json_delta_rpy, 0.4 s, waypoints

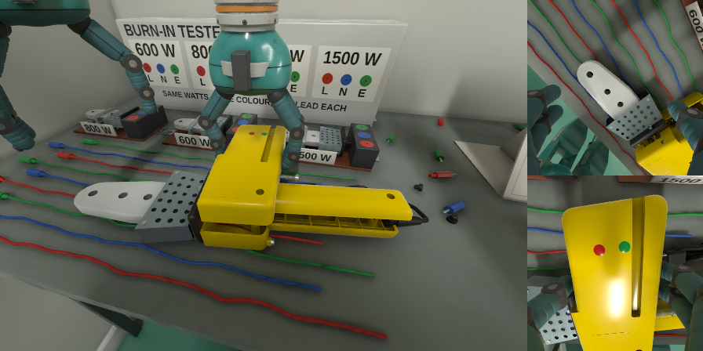R 428 91 82, 1 -1 -100, 9 -100 1, 79, tips 0 -50 145, 12 46 147, -12 46 147. L 366 272 146, -1 0 -100, 80 -60 0, 110, tips 0 64 146, 12 -63 147, -12 -63 147. Base. Head 14 40. Camera 191 20 246, 75 18 -64, 23 -97 0

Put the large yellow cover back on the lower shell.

{"right": {"position": {"x": -0.6, "y": 3.2, "z": -10.6}, "rotation": {"roll": 0.2, "pitch": -0.2, "yaw": 0.0}, "grip": 0.51, "thumb": {"thumb_x": 0.0, "thumb_y": 48.5, "thumb_z": -13.6}, "index": {"index_x": 0.0, "index_y": -39.0, "index_z": -8.0}, "middle": {"middle_x": 0.0, "middle_y": -37.7, "middle_z": -8.0}}, "left": {"position": {"x": -0.2, "y": -0.1, "z": 0.6}, "thumb": {"thumb_x": 0.0, "thumb_y": -0.4, "thumb_z": -0.2}, "index": {"index_x": 0.0, "index_y": -0.6, "index_z": 0.7}, "middle": {"middle_x": 0.0, "middle_y": -0.3, "middle_z": -0.1}}, "base": {"forward": 0.1, "left": -0.1, "turn_left": 0.0}, "head": {"pan": -0.6, "tilt": -0.1}}
